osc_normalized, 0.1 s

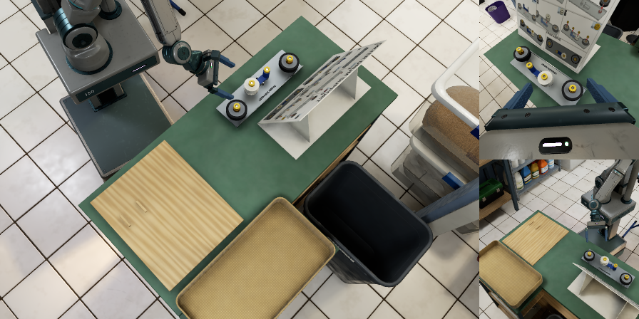R 454 347 174, 40 61 -69, 83 -56 -1, 110. Base. Camera 1082 -72 1486, -27 21 -94, 53 84 4

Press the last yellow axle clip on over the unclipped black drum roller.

done
